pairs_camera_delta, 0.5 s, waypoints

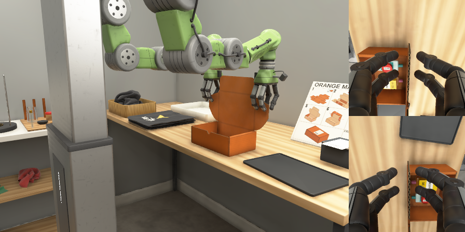R 359 -37 1145, 0 98 20, -82 12 -57, 28, tips 18 -23 146, 18 22 146, -18 22 146, -18 -22 146. L 185 -85 1381, 1 98 20, 82 -12 56, 28, tips 18 23 146, 18 -21 147, -18 -22 146, -18 22 146. Base. Camera 1211, -1 -98 -21

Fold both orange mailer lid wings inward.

R: rotation rx=+0.0 ry=+0.0 rz=-0.1 grip=-1 thumb thumb_x=+0 thumb_y=+2 thumb_z=+1 index index_x=+0 index_y=-1 index_z=+1 middle middle_x=+0 middle_y=-2 middle_z=+1 ring ring_x=+0 ring_y=+1 ring_z=+1 | L: rotation rx=+0.3 ry=-0.5 rz=+0.1 grip=-1 thumb thumb_x=+0 thumb_y=-2 thumb_z=+0 index index_x=+0 index_y=+1 index_z=+0 middle middle_x=+0 middle_y=+1 middle_z=+0 ring ring_x=+0 ring_y=-1 ring_z=+0 | base forward=+0 left=+0 turn_left=+0.0
